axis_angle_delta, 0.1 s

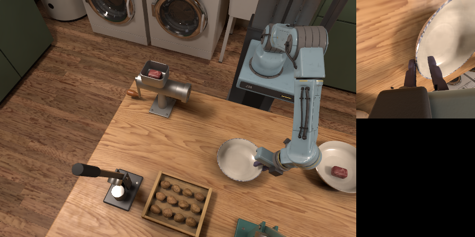R 634 79 47, 0 -38 -93, 0 -93 38, 23. Base. Camera 1078 -82 959, -49 -19 -85, -35 94 0

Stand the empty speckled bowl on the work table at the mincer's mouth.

position: 0.0 -0.5 -1.0; rotation: 0.62 -0.77 0.16 0.2
